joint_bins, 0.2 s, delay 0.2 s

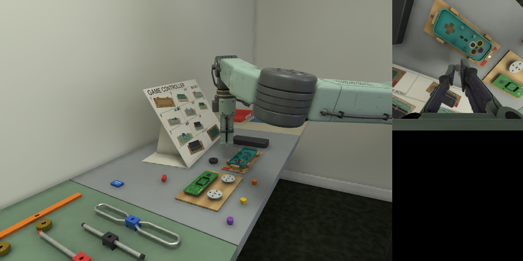R joints -27 96 81 105 82 97 93, 665 -213 80, 1 -1 -100, -14 99 -1, 13. Torso joints 615. Base. Camera 657 561 342, 14 -95 -28, -99 -13 -4

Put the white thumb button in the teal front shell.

119 125 127 144 129 129 157 22 128 128 128 128
